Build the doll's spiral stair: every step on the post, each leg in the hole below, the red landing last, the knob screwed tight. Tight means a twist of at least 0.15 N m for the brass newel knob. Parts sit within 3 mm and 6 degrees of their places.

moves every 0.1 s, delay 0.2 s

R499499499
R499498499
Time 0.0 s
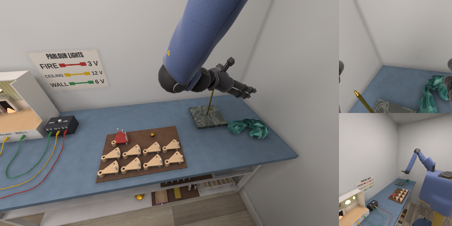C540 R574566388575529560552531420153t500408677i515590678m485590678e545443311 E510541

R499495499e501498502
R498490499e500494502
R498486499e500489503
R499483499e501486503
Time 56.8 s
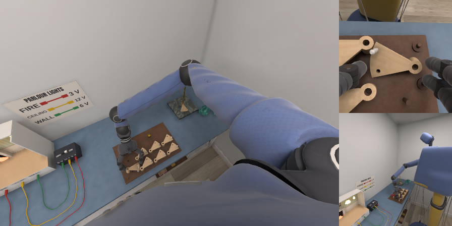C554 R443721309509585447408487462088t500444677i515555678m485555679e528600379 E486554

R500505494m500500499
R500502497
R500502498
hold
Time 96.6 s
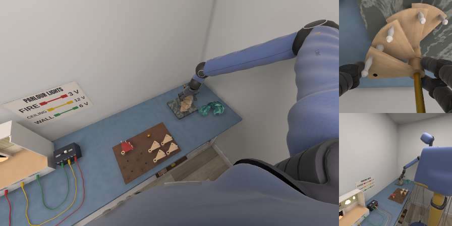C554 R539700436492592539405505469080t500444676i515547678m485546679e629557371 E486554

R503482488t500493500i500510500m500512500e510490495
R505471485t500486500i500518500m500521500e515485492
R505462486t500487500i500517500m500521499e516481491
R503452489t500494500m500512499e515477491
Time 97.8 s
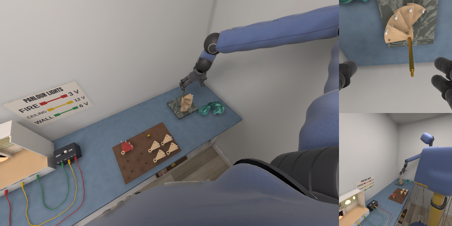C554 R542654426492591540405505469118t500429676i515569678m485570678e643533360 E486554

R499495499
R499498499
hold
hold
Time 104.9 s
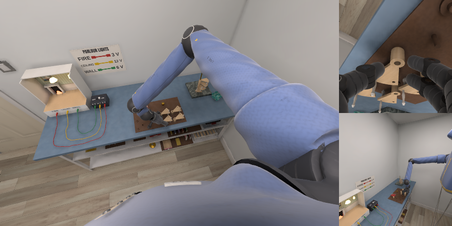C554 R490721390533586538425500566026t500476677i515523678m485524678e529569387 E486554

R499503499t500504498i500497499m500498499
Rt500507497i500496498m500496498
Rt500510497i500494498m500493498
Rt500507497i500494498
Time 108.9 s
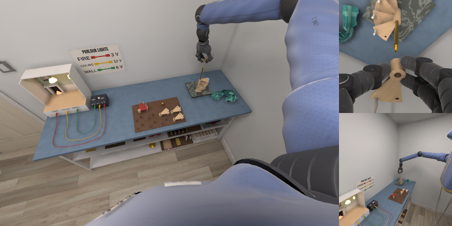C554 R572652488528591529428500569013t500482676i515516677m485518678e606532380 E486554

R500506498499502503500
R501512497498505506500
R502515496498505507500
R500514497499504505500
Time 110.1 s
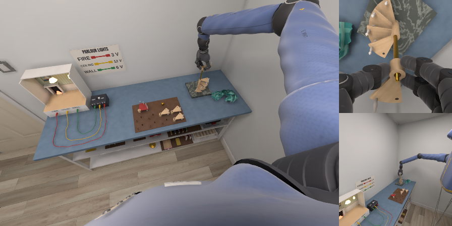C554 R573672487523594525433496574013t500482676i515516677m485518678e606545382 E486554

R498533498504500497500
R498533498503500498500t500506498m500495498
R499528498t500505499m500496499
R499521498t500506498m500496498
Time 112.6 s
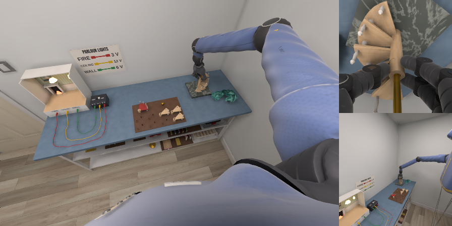C554 R573694487529591529435497576016t500480677i515517677m485519678e600560383 E486554

R498496498t500488500i500512501m500512500
R494490494t500481500i500520501m500520500
R488481489t500481499i500519500m500518500e499490501
R485468486t500488500i500513500e503483500
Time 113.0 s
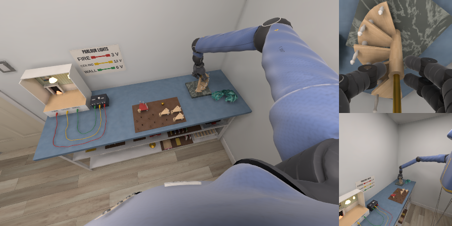C554 R572693486529591529435497576040t500468677i515529678m485531678e600559383 E486554

R485456487t500495500m500505500
R486448487e504474499
R483449484e502473499
R471466474499499499500e496483501
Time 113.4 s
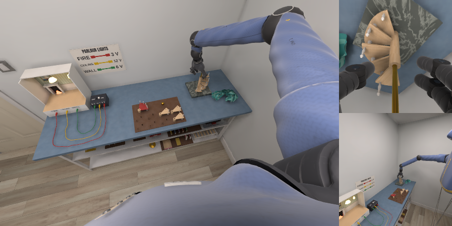C554 R566677481528591530435496575063t500456677i515542678m485542678e604548382 E486554

R459489462500499498500e488495504
R451509456500498498500e481506507
R448519454500498498500e475513509
R449527452500497498500e471518511
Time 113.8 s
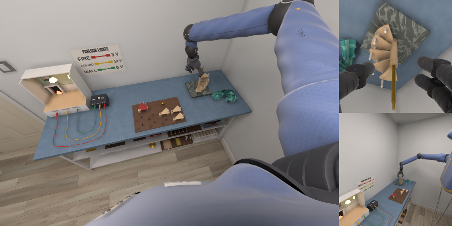C554 R551671468529591531433496574064t500456677i515542678m485542678e602543383 E486554

R449526452500497498500e468517510
R451525453500498498500e464517510
R452524454500498498500
R452525454500497498500
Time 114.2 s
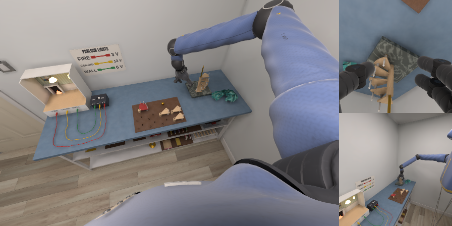C554 R530682449530589533430498572064t500456677i515542678m485542678e590549387 E486554

R452523456501497498500e448508508
R454523457501498498500e444505507
R454522458501498498500e446513504
R456523458500498498500e453524501
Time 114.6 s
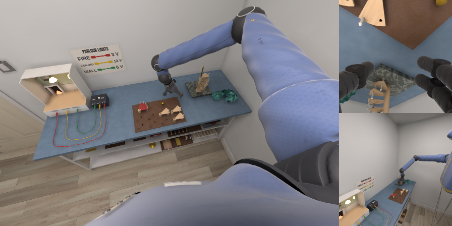C554 R511692432532588535427498569064t500456677i515542678m485542678e569553390 E486554

R456522459500498499500e451522499
R460520462500498499500e445507498
R465517467501498499500e448506496
R472512475501498499500e463508496
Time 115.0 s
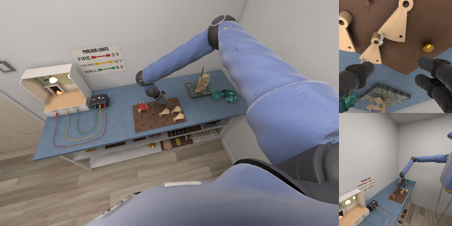C554 R494702415532587537426500567064t500456677i515542678m485542678e549560390 E486554

R482508482500499499500
R492503491
hold
hold
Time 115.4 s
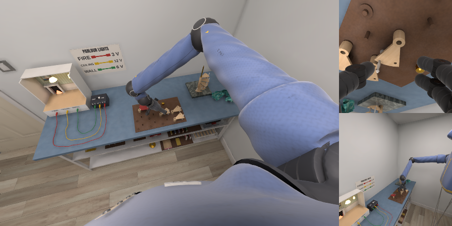C554 R486706408533586538424500565064t500456677i515542678m485542678e538562389 E486554

hold
R497511499t500504500i500496500m500496500
R496523499t500512500i500488500m500488500
R498531498t500512500i500488500
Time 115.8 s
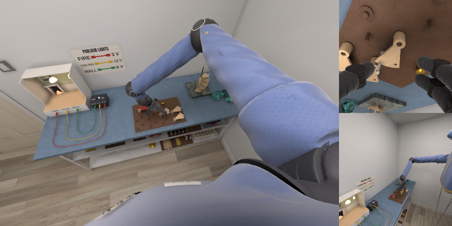C554 R485707408533587538424500565062t500457677i515542678m485542678e537563389 E486554

R498530499t500512500i500488500m500488500e493524495
R499526498t500512500i500488500m500488500e495518496
R500518499t500512500i500488500m500488500
R500510498t500512500i500487500m500488500
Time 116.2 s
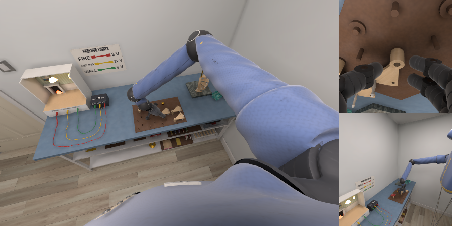C554 R485721408533586537424501566032t500473677i515527678m485527678e534573387 E486554

Rt500502499i500498499m500499499
Rt500505498i500496499m500497499
Rt500508496i500494497m500496498
Rt500509497i500493498m500493498
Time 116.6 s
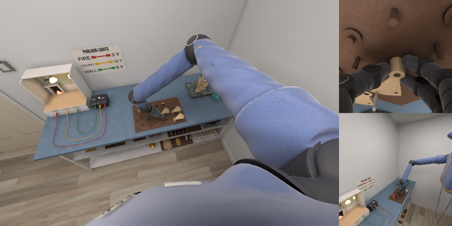C554 R485723408533586538424500566016t500480676i515519678m485519678e534575387 E486554

hold
hold
hold
hold
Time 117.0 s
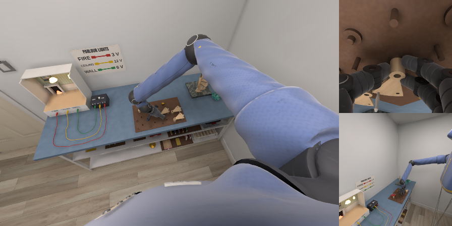C554 R485723408533587538424500565013t500482676i515517677m485518677e534575387 E486554

R499493499
R499485499
R500477499t500506498i500496499m500495498
R500472500t500504499i500497500m500496499
R503466501e509476505
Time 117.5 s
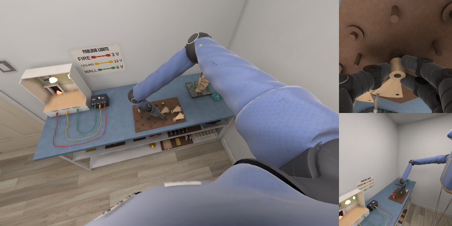C554 R485719408533587538424500565013t500482676i515517677m485518677e535572387 E486554

R508460506500499500500t500505498i500497499e516470506
R520458518499496500500e531465507
R534459530499494500500t500506497i500496498m500495498e548463507
R543460538499492501500t500507497m500494498
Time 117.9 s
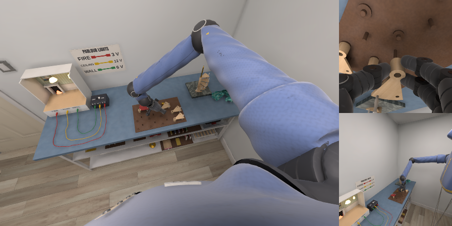C554 R489704412531587539422500563013t500482676i515517678m485518678e543559390 E486554

R546461540498491501500i500495498
R547461540498491501500e565465497
R546461540499491501500e563466493
R545460541499491501500e560469490
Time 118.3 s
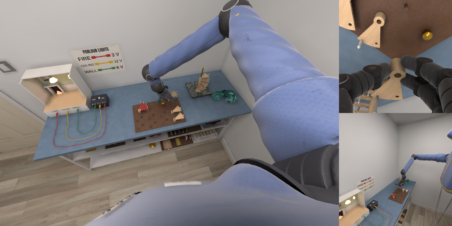C554 R507688428525588540415500553013t500482676i515517677m485518677e568544390 E486554

R547461541498491500500e559474487
R547461541498492501500e558476484
R547462540499492501500e555479482
R546461541499491501500
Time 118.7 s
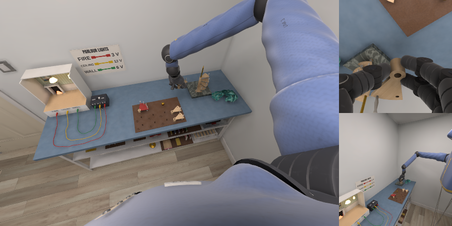C554 R527672445519589541409501542013t500482676i515517677m485518677e593531385 E486554

R545463541499491501500e554500480
R546468541499491501500e554519481
R548476541499492500500e544519483
R547483541500493500500e529509487
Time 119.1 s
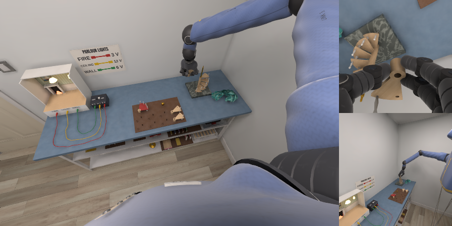C554 R546658463513591541405500530013t500482676i515517677m485518677e615529377 E486554

R543488539500493500500e518503491
R540493536500493500500e513506494
R535496532500494500500e513518495
R528498523500496500500e509521498
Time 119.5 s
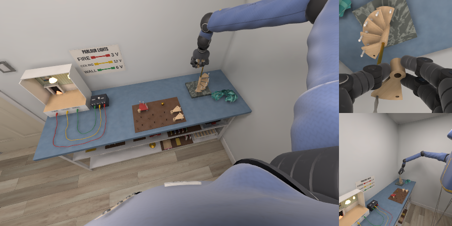C554 R564654480509591540402500520013t500482676i515517677m485518677e624530372 E486554

R519500514t500505498i500497499e504513499
R508498506501499500500t500506498i500496499
R501498501t500504499i500498500m500496499
hold
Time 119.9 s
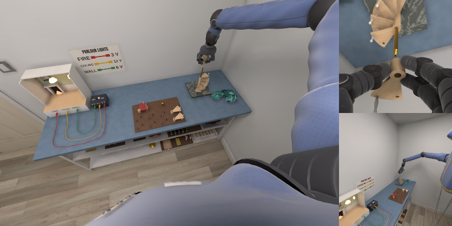C554 R573654487507592540401500516013t500482676i515517677m485518677e627535371 E486554

hold
Rm500495498
hold
R500501498500502501500
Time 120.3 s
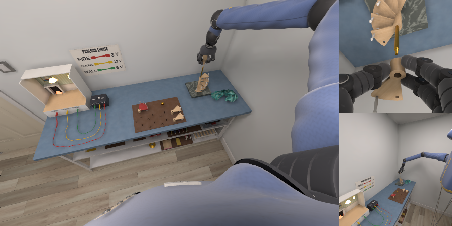C554 R573654487507591540401500516013t500482676i515517678m485518678e627535371 E486554

R500505498499505502500
R500508498499508502500
R499510499499508502500
R500511498499506501500
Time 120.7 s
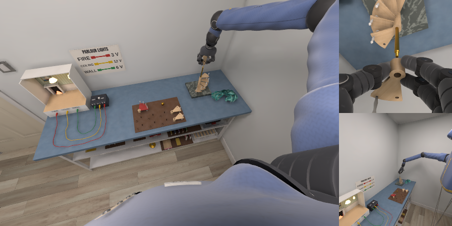C554 R573656487507592539403498522013t500482676i515517678m485518677e626537372 E486554

R500512498499503501500
R499511498
R499512498
R499518498
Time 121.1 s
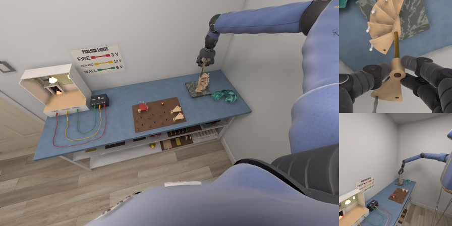C554 R574662487508593537404497528013t500482676i515517678m485518677e625540372 E486554

R499527499
R498535499
R498540499
R499535499
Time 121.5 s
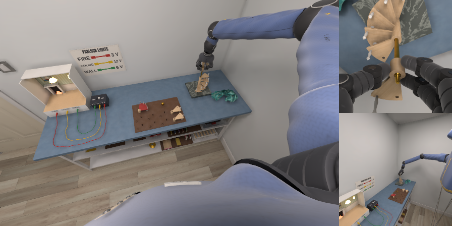C554 R573673487508593537404497528013t500482676i515517678m485518677e623546374 E486554

R499526498
R499514498
R499505498
hold
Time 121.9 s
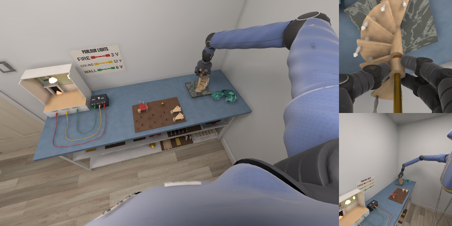C554 R573685487508593537404497528013t500482676i515517678m485518677e621554375 E486554

hold
R499498499500502500500
hold
R498500499500502500500
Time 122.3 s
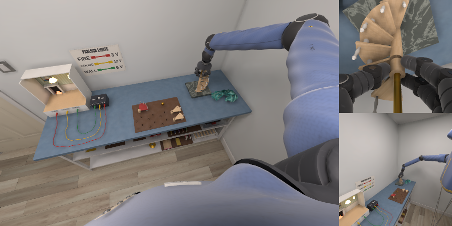C554 R573686487508593537404497529013t500482676i515517678m485518677e620554375 E486554

R499502499
R499503499
R499503499
hold
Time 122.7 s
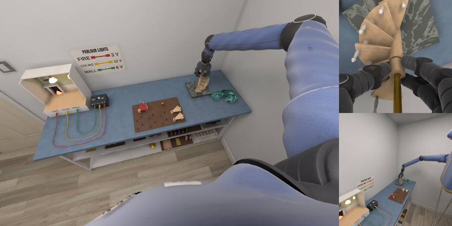C554 R573687487509593537405497530013t500482676i515517678m485518677e620555376 E486554

Rt500506498i500497499
R499499498i500496498
Rt500508497i500495498m500494498
Rt500506498i500497499m500496499
R499498499t500502500i500499500m500499500
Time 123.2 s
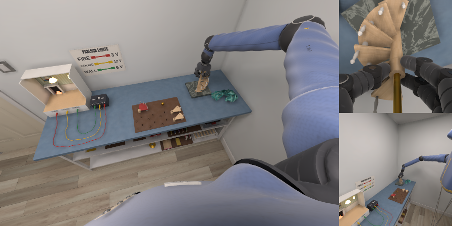C554 R573688487509593537405497530013t500482676i515516677m485517677e619556376 E486554

R499497499t500499500i500501500m500501500
Rt500498500i500503500m500502500
Rt500497500i500504501m500504500
Rt500496500i500505501m500505500
R499497497t500487499i500513500m500512500
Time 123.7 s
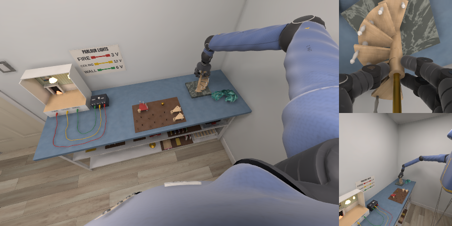C554 R573688487509593537405497530017t500479677i515518677m485519677e619555376 E486554

R498490491t500481500i500520500m500520501
R495482484t500482500i500519500m500518501e505489498
R493469480
R492459478
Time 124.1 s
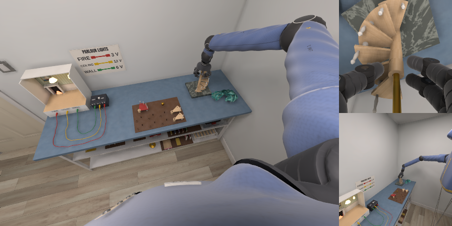C554 R573686485509593537405497530048t500464676i515534678m485535678e622553374 E486554

R488456471500501499500
R481464463500503499500
R471488454500505499500i500501500e499494501
R463511448501507498500e489505506
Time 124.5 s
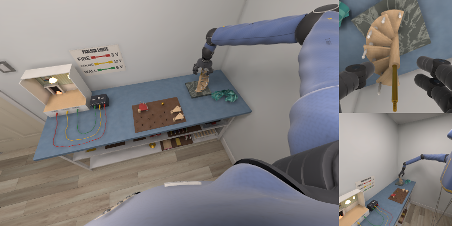C554 R569671475509592538405497531063t500457676i515542678m485542678e629544370 E486554

R459526444501508498500e481513512
R459528444501508498500
R461527444501508498500
R462527445502508498500e466519516
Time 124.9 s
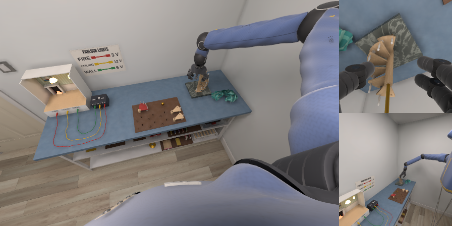C554 R556674457514591539408498539064t500456676i515542678m485542678e625546373 E486554

R462526446502508498500
R462525447501508498500
R463524449501508498500
R464525450501508498500e450525515
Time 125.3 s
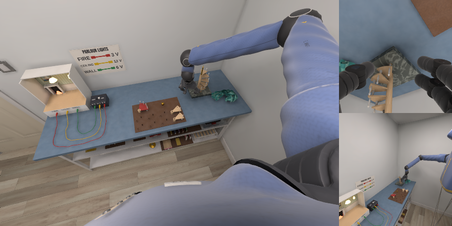C554 R539687432521589540414498550064t500456676i515542678m485542678e609555381 E486554

R465525450501507498500e447523514
R465524451501507498500e443523512
R468522454501507498500e435510512
R471518460501506498500e428491512
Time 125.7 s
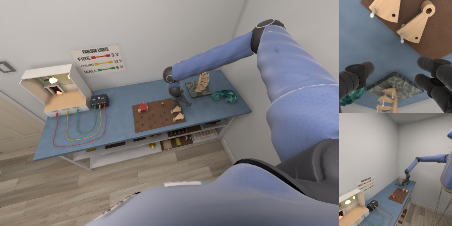C554 R525698412527588539419499559064t500456676i515542678m485542678e587565387 E486554

R479513470501504498500e437483509
R486508480500503498500e456486505
R494503490e479495501
Re495499500
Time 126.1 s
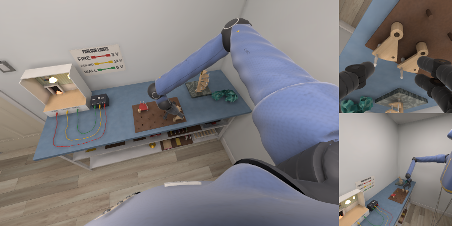C554 R515705397532587538424500565064t500456676i515542678m485542678e562560391 E486554

hold
hold
hold
R498498498
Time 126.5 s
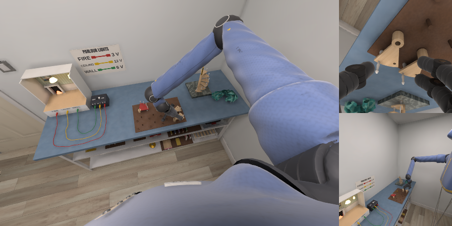C554 R514706396533587537425500566064t500456676i515542678m485542678e560560391 E486554

R498498498
R498498498
hold
hold
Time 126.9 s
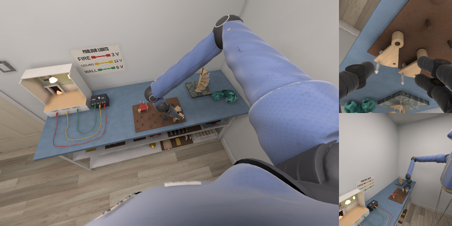C554 R513706396533587537425501566064t500456676i515542678m485542678e560560391 E486554

hold
R500511498t500508500i500492500m500491500
R500525498t500512500i500488500m500488500
R501533497t500512500i500488500m500487500e495526497
R500532498t500512500i500488500m500487500e496524497
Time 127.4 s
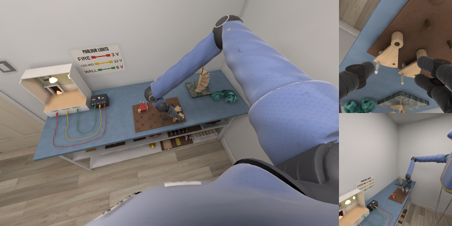C554 R513709396533587537425501566056t500460677i515539678m485538679e559564391 E486554

R499526499501500501500t500512500i500488500m500487500e498520497
R500519498t500512500i500488500m500487500e500517497
R500509499t500511500i500488500m500494499e502507499
Rt500505500i500495500m500494499e503502500
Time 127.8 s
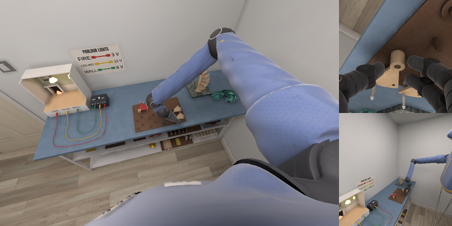C554 R514722396533586537425500566024t500476677i515523678m485522679e557572389 E486554

R500500499t500501499i500499499m500497499
Rt500504497i500497498m500494498
Rt500509496i500494498m500492497
Rm500492497
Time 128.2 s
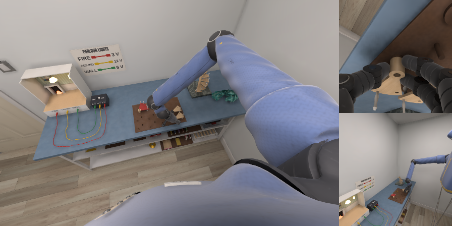C554 R514723396533587538425500566015t500481677i515519678m485517678e557572389 E486554

Ri500494498
R500499498
hold
hold
